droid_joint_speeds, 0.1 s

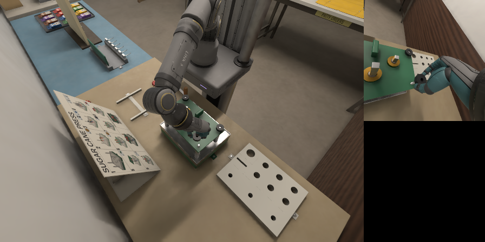R joints -35 45 -13 68 -136 -83 62, 433 302 223, 0 -1 -100, -65 76 -1, 14, tips 13 20 104, 13 55 105, 6 38 53. Torso joints 576. Base. Camera 654 456 718, -38 -40 -83, -71 70 -1

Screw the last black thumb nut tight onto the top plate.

[-0.01, 0.13, 0.01, 0.03, 0.02, 0.12, -0.12, 1.00, 0.000, 0.000, 0.000, 0.000, 0.000, 0.000, 0.000, 0.000, 0.000, 0.000, 0.000, 0.000, 0.00]
